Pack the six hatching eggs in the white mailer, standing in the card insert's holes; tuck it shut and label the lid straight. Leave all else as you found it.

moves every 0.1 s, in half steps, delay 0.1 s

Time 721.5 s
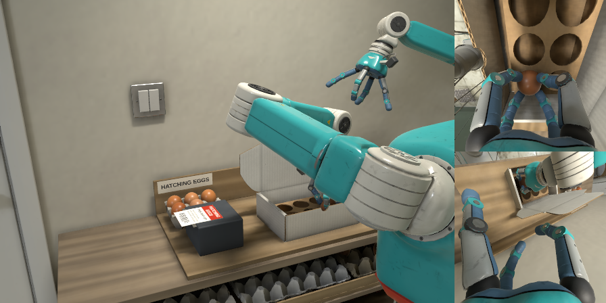C518 R588555526454587481427474563126t500410614i520500623m500592612r480500623e678538523 L563618492500600500407500538032t500522623i525500622m500477623r479500623e512544445

Li493501498m503513495r507501497
Li493501498m503513495r507501498
Lt500495498i497501499m501507498r503501499
Lt500499500i499500500m500501500r501500500
Lt500502500i502500500m500499500r499500500
Lt500503500i503500500m500497500r497500500
Lt500504500i504500500m500496500r496500500
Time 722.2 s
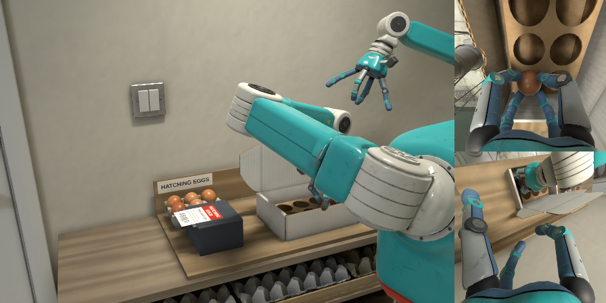C518 R588555526454587481427474563126t500410614i520500623m500592612r480500623e678538523 L563618492500600500407501538035t500524623i526500623m500476624r478500623e512544445

Lt500507500i508500500m500492500r490500500
L502498499t500507500i506500501
Li502500501
hold
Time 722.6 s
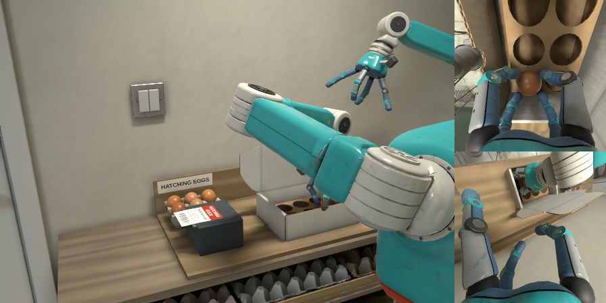C518 R588555526454587481427474563126t500410614i520500623m500592612r480500623e678538523 L563618492500600500407500538048t500531623i533500623m500469624r471500623e512544445

Li499500500
L501488497
L501470497
L491452495
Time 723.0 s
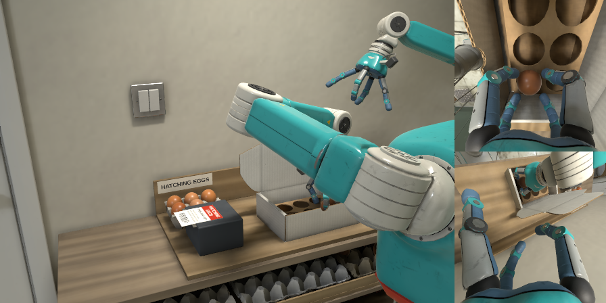C518 R588555526454587481427474563126t500410614i520500623m500592612r480500623e678538523 L563618492500600500407501538052t500533623i532500623m500467624r468500623e512544445

L472440489501500502500
L449442480
L425452472
L411462467
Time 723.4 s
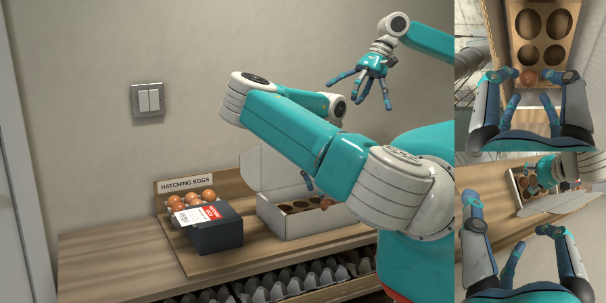C518 R588555526454587481427474563126t500410614i520500623m500592612r480500623e678538523 L557606490500600500407500538052t500533623i532500623m500467624r468500623e507538440

L408466464
L410468463503502501500
L408468464e451484426
L408470464e459486428
